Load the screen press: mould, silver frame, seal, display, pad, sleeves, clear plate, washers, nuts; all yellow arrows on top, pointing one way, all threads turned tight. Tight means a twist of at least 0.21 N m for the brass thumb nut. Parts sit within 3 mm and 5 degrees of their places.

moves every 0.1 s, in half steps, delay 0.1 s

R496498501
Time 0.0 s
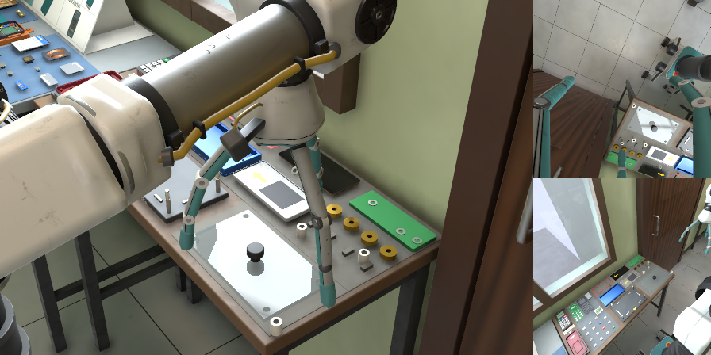C536 R504624400500600500449500586175t500404700i583548700m417548700e446566334

B495500500
B484498500
B474497500
R494494497 B474497500
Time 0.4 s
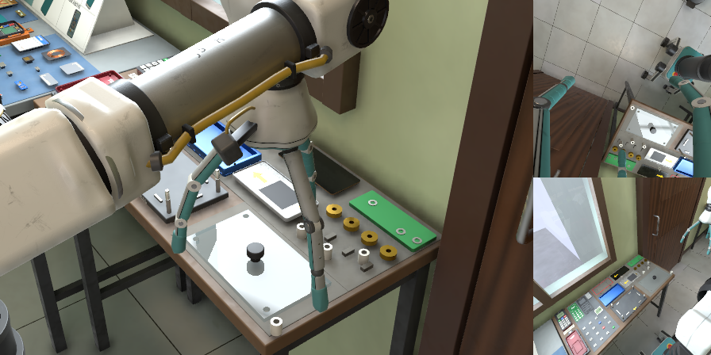C536 R499624397500600500449500586175t500404700i583548700m417548700e441566331

B485499500
hold
hold
hold
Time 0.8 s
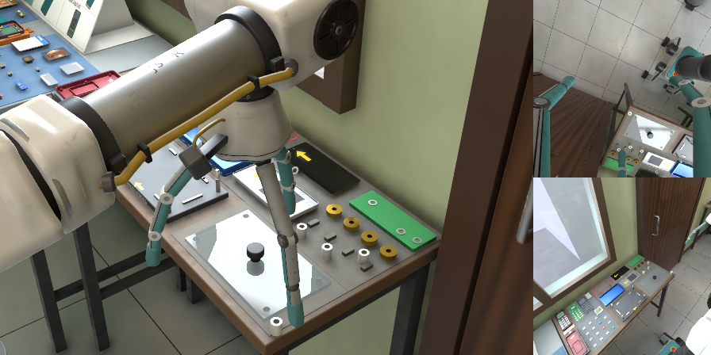C536 R496624395499600500449500586175t500404700i583548700m417548700e439566329

hold
hold
hold
hold
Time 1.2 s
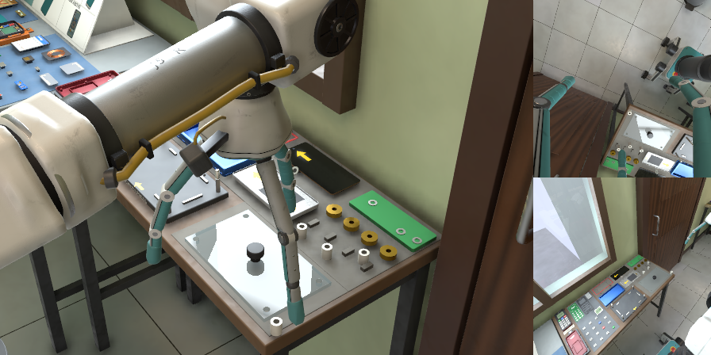C536 R496624395500600500449500586175t500404700i583548700m417548700e439566329

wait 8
R497498503
R497500508503498500500
R497506523510496501500
R496514544521494504500
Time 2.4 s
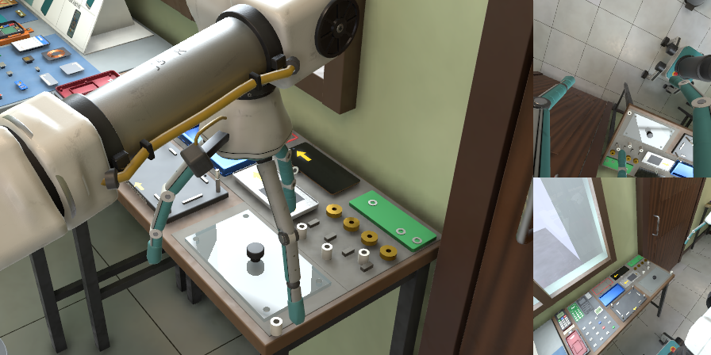C536 R496624396499600502448498586175t500404700i583548700m417548700e439567328

R495522568533490504500e511542486
R492526593544488507500
R489524619555486507500
R485516643566484510500
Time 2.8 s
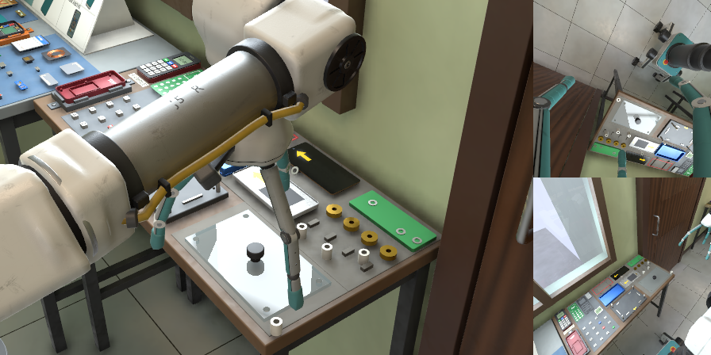C536 R495628410495597523444479580175t500404700i583548700m417548700e443575327

R481502667575484513500e544588493
R476482685583484515500e555596501
R471460699588486520500e565598511
R467436707591488522500e574596522
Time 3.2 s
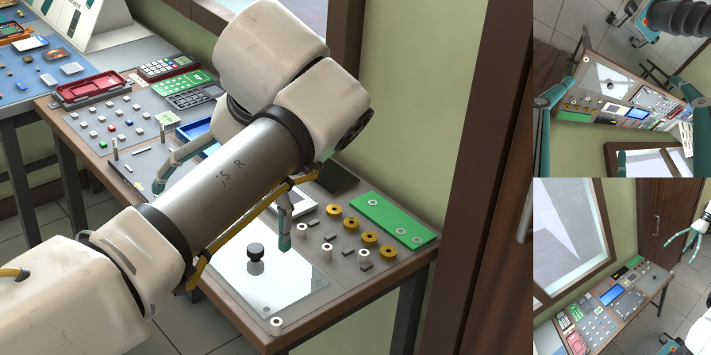C536 R491626441484578560441444557175t500404700i583548700m417548700e452590327

R465416708589492527500e582586537
R464400707586496532500
R465392700579500537500e595566563
R468394691568504542500e598550575
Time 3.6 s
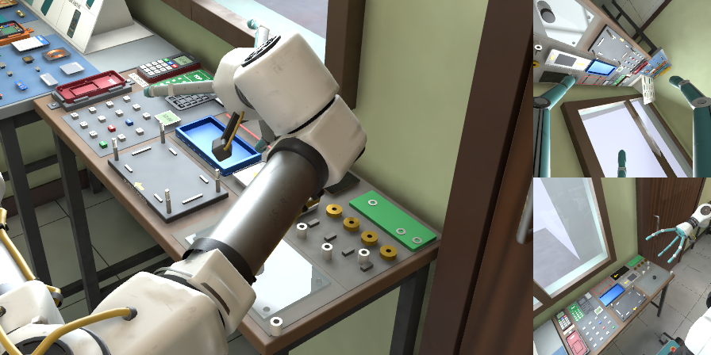C536 R485610476471539588451416521175t500404700i583548700m417548700e467605335

R471406685557508545500e598534586
R471426683541510547500e601516600
R472456681524514547500e598496609
R471492671509518542500e587478609
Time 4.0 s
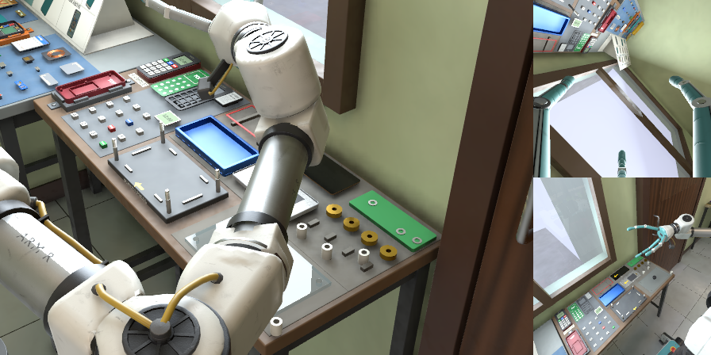C536 R480595505469507595474403499175t500404700i583548700m417548700e484608351

R468528660492520537500e577462610
R466564647477522528500e568454613
R468594629466524520500e557440607
R472616605458526511500e543432605
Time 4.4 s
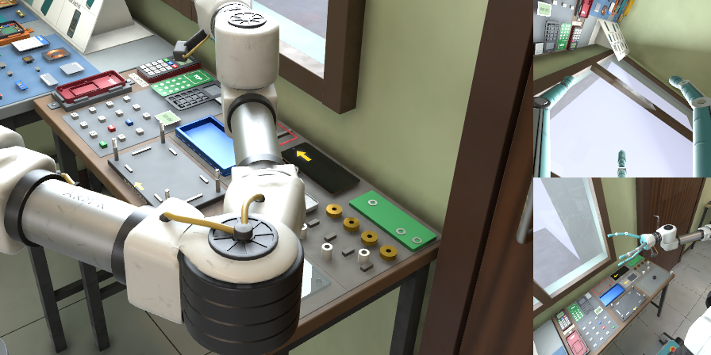C536 R476602530478510597492401508175t500404700i583548700m417548700e497601370

R478632576452526506500e530424595
R486640551449526497500e521424583
R496638527449524492500e513422578
R503628508450522487500e506426565
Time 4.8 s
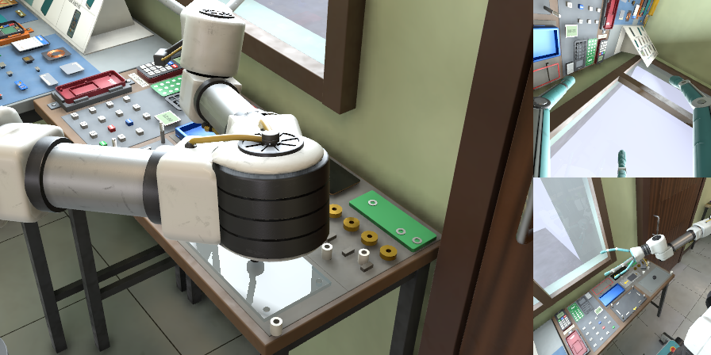C536 R475625541491534594496406534175t500404700i583548700m417548700e502590385

R510610493455520486500e500428554
R511590486463516486500e497438542
R511570483470514487500e497450531
R511548486479510490500e497466520
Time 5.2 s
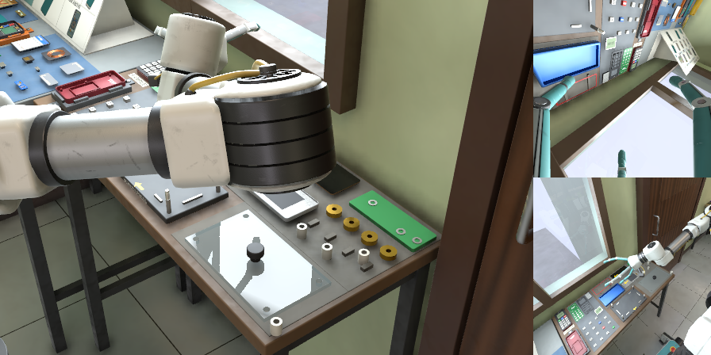C536 R477643538502553584494416554175t500404700i583548700m417548700e502581393

R506526491
hold
hold
hold
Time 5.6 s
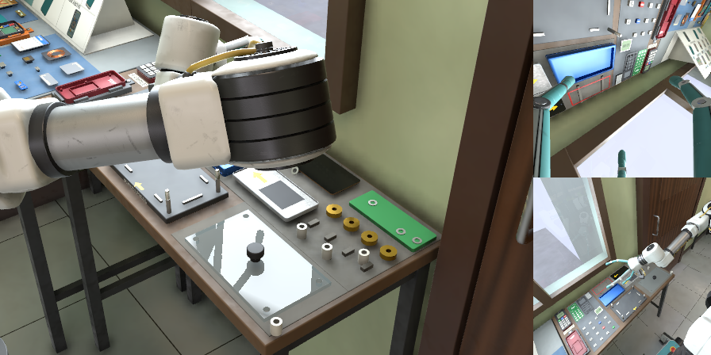C536 R479646537506558581493419558175t500404700i583548700m417548700e501578395

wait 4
R494496503
hold
hold
hold
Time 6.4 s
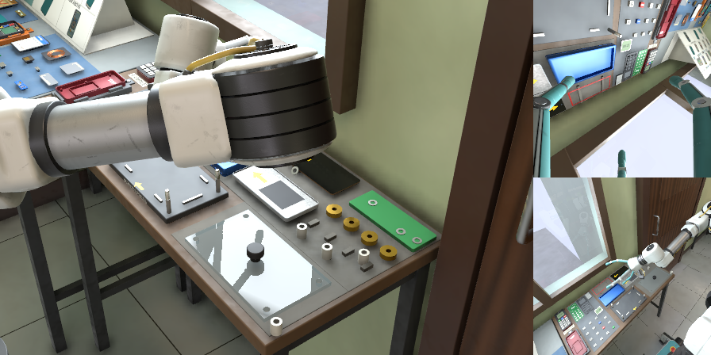C536 R478646537506558581493419558175t500404700i583548700m417548700e501578396

hold
R497500500497500500500t500503500i497498500m503498500
R497506503494500500500t500509500i492496500m508496500
R499516507486498500500t500512500i490494500m510494500
R499528513476498501500t500511500i490494500m510494500
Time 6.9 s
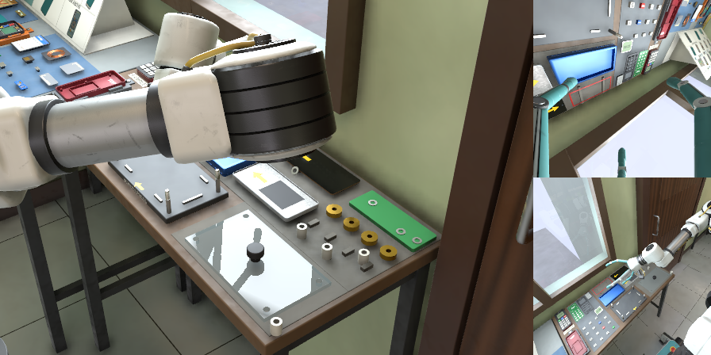C536 R478648537505560580493421560161t500413700i575544700m425544700e501576398

R500540517466498500500t500511500i491494500m510494500e472406579
R497550520458498500500t500503501i496498501m504498501e461394605
R499554521450498499500t500517502i479488503m520488503e449392622
R497554523446498500500t500503499i497499499m502499499e444406633
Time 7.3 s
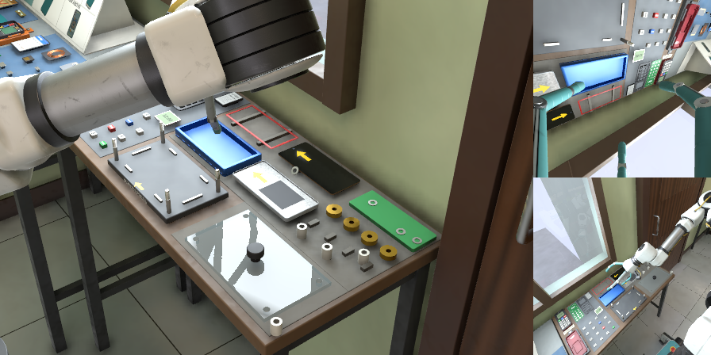C536 R479656539504575566493435575136t500424701i564537701m436537701e496561413

R496556524446498500500m500500498e447434636
R492558523445498502500t500495499i508505498e462474632
R487560521445498502500t500499500e472504627
R482562521443498503500
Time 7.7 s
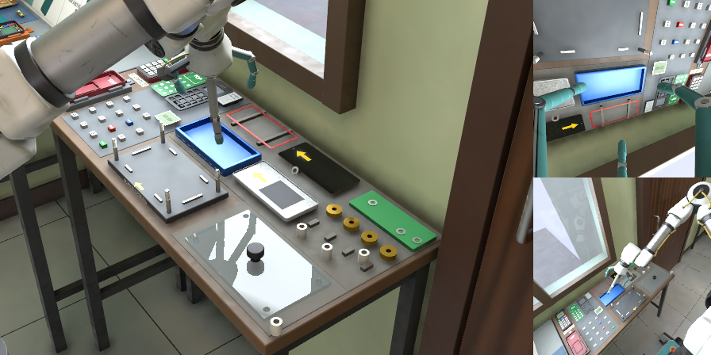C536 R479667542503591541492460591135t500426700i564537700m436537699e489553434

R479562521446496503500
R476562521448496504500
R477556520453496504500
R479550518460496503500
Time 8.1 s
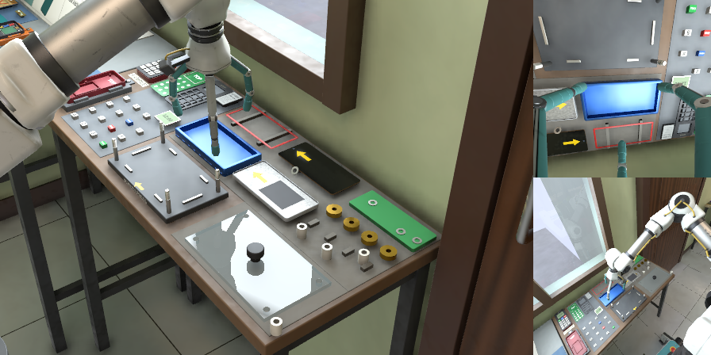C536 R476677543501599513490487599136t500426700i564537700m436537699e486561454

R483536514473498501500
R487522507483498500500e486528545
Re489510525
R496504501
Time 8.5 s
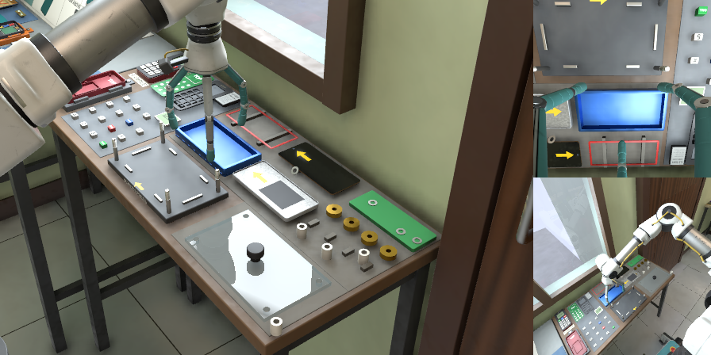C536 R474682544500600501489499599136t500426700i564537700m436537699e483566463

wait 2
R497498500
hold
R497498500
R497506500
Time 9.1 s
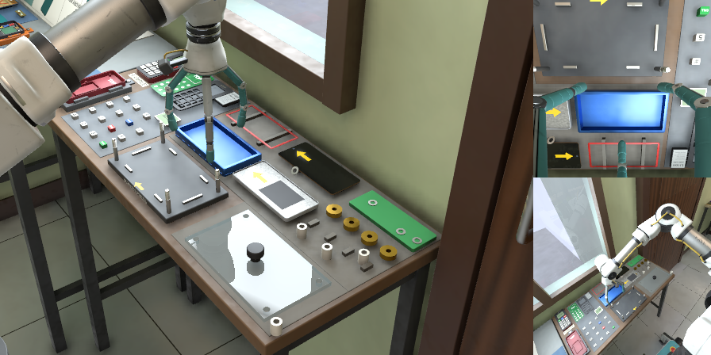C536 R474683544500600500489500599136t500426700i564537700m436537699e482566463

R499512501
R497518500
R499520501
R497520500
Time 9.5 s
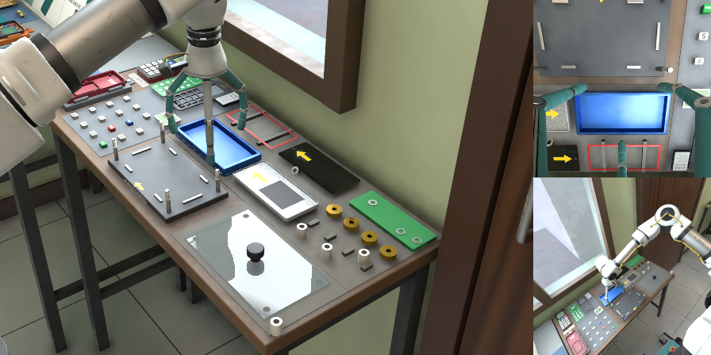C536 R474685544500600500489500599136t500426700i564537700m436537699e483568464

R497516500
R499510499
hold
hold
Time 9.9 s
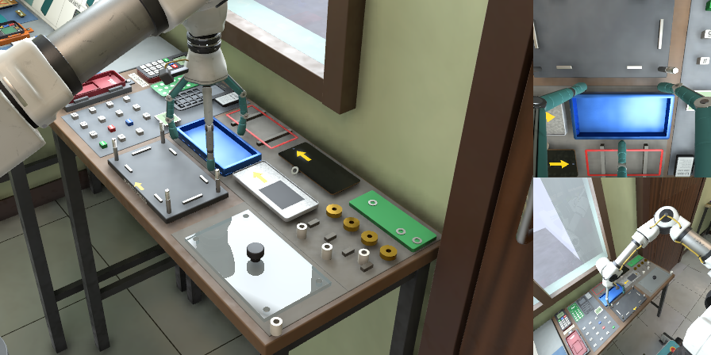C536 R474687544500600500489500599136t500426700i564537700m436537699e483569464

Rt500502500i498499500m503498500
Rt500505500i497498500m505497500
Ri496498500m505497500
Rt500505500i496498500m505497500
Rt500505500i496498500m505497500
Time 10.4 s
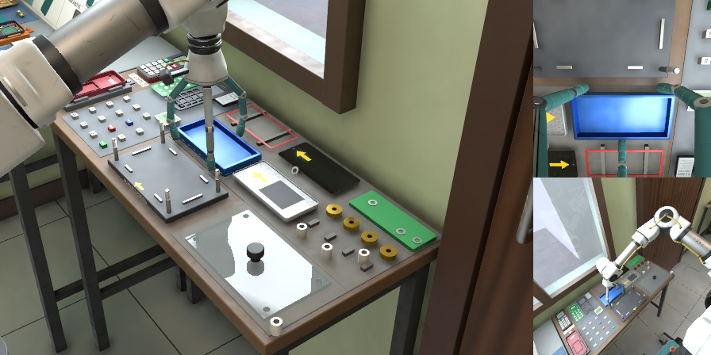C536 R474688544500600500489500599125t500431700i560535700m441534699e483569464

Rt500505500i496498500m501500500
Rt500505500i496497500
Rt500505500i496497500
Rt500505500i496497500
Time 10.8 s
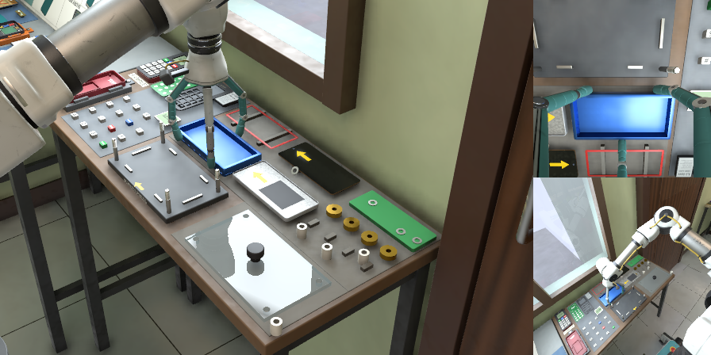C536 R474688544500600500489500599117t500437700i556532700m441534699e483569464

Rt500505500i496498500
Rt500505500i496498500
Rt500505500i496498500
Rt500501500i500501500
Rt500504500i494497500m509494501
Rt500509500i488494500m516490501
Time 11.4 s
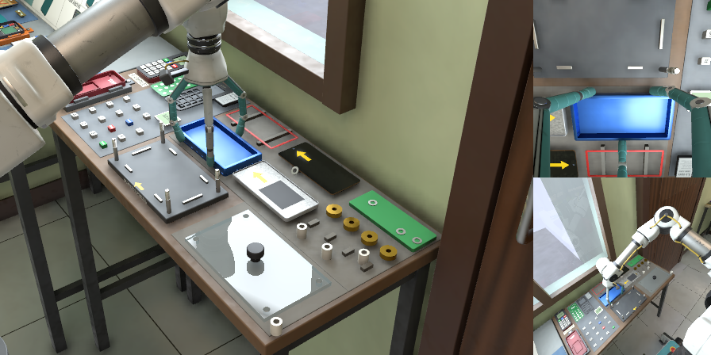C536 R474688544500600500489500599112t500442699i552530700m440535699e483569464

Rt500513499i483491499m520488500
Ri485495499m520488500
Ri489499499
Ri490503500m518487501
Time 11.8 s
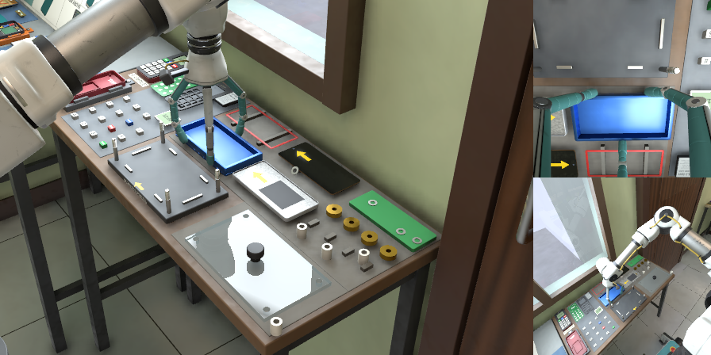C536 R474688544500600500489500599102t500447699i546523699m441535699e483569464

Rt500508500i489503500
Ri489504500m518486501
R499498501
hold
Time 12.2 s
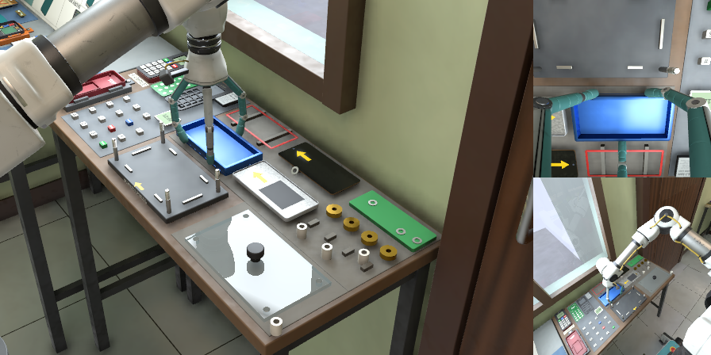C536 R474688544500600500489500599103t500448699i545525700m440535699e483569464

Ri490495499m521488500
R497492500
R497482500
R496460501
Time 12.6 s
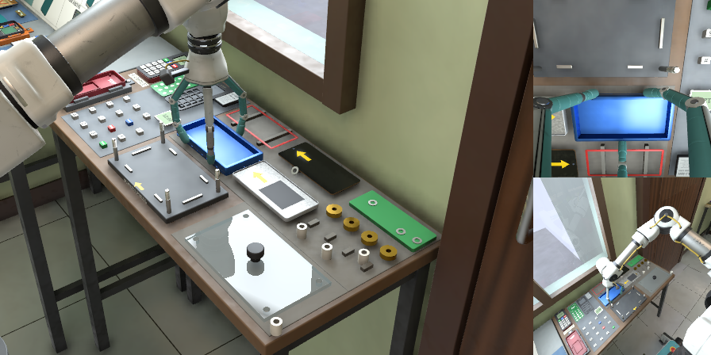C536 R474687544500600500489500599100t500448699i544521699m441535699e483569464

R496436501i490501500e494470486
R493416496e494462480
R486406486m519486501e491452475
R467414465499500501500e494446458
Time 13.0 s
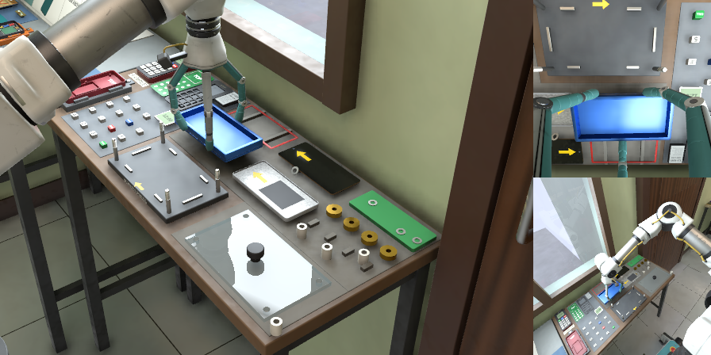C536 R474676543500600500489500599100t500448699i544521700m441535699e482563461

R447424439i489502499m519486500e496440445
R426444415499500504500e497438435
R413462400e497442432
R411482394499500504500e497452438
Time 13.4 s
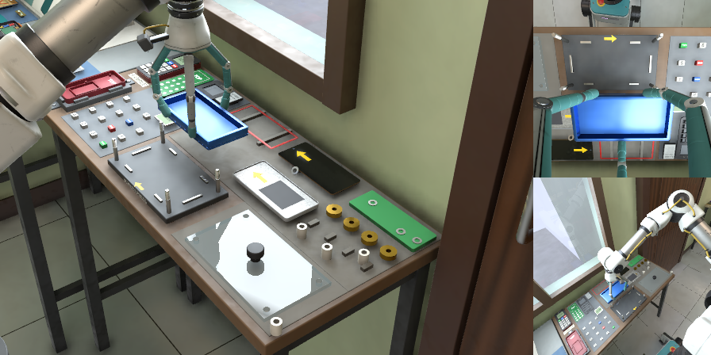C536 R464666532498600500489500599100t500448699i543522700m439534699e481552451

R415500401499500504500e496462448
R433526422
R452550446
R473568470
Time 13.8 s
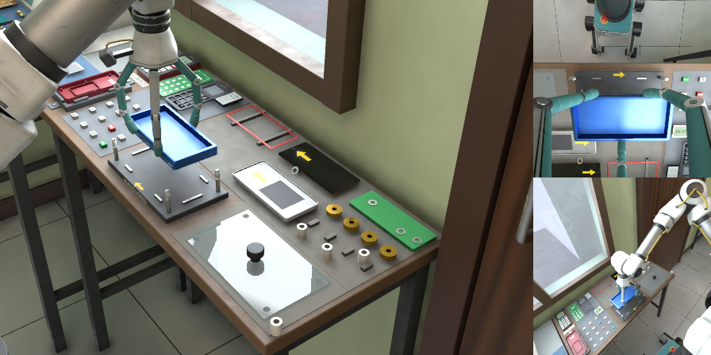C536 R453669518497600500489500599100t500448699i543522700m439534699e480547445

R484574487499500501500e507526530
R493560496
R496540499i490503499
hold
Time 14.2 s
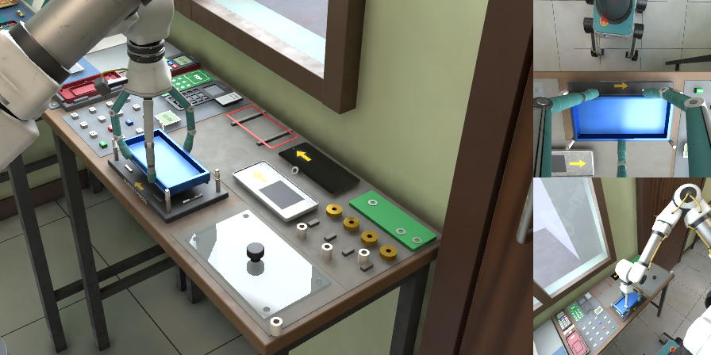C536 R451680516496600499489501599100t500448699i543522700m439534699e481551450

R497508500
Ri492498499m521489500
hold
hold
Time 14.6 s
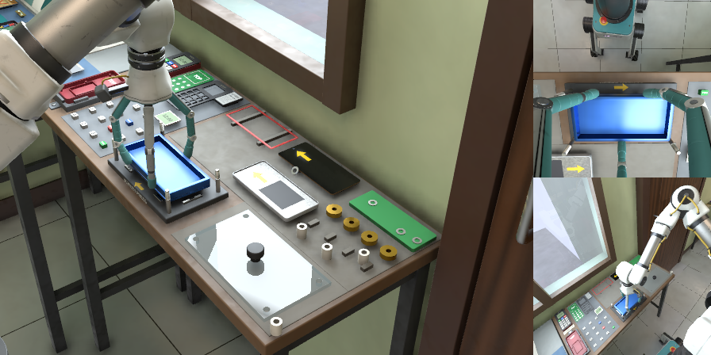C536 R451681516496600499489500599100t500448699i544521699m440535699e481552450

R499500501
R499504501i490500500m519487501
R499508501
R499508501
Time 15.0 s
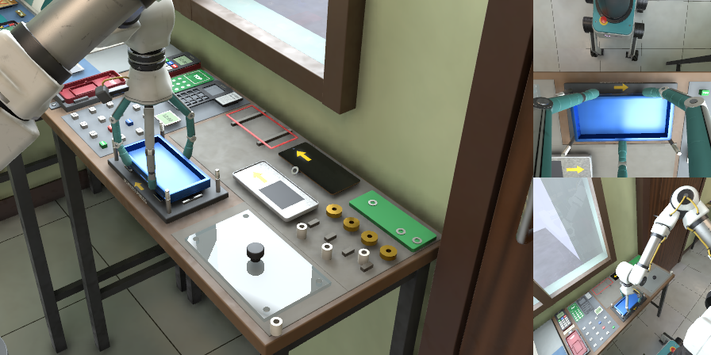C536 R451682516496600499489500599100t500448699i544521700m440535699e482552451

R500506500i490501499
R501502501
R503498500
R503498500
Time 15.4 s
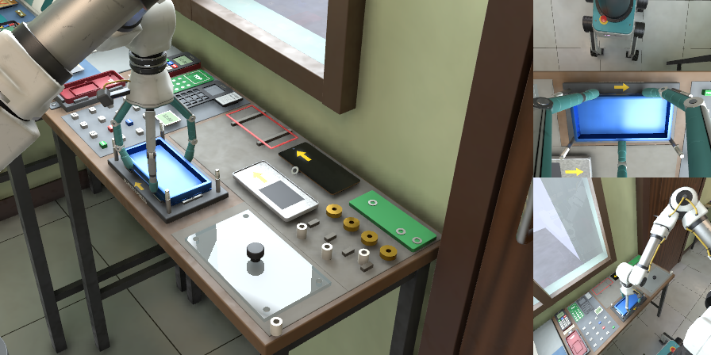C536 R452683516496600499489500599100t500448699i543521700m440535699e482553451

R501500499500500497500
R499502499503500494500i490502499m519487500
R497504500501500493500
R496506499501500493500t500505500i492501500m515490501
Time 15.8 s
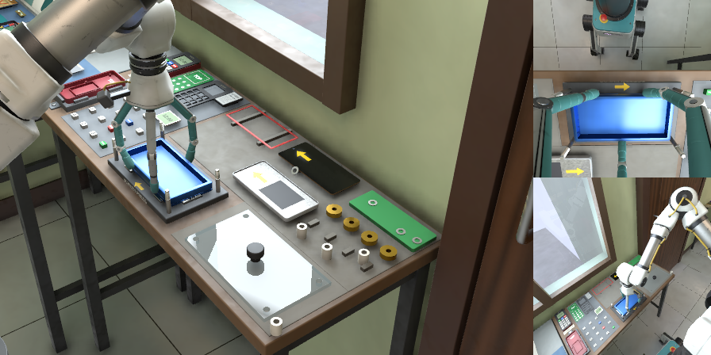C536 R452684516498600500489500599100t500449699i543522700m439534699e481552451

Rt500502500i498500500m505497501
R497502500t500499500i501500500m500501500
Rt500498500i501500500m499500500
Rt500497500i502501500m499500500
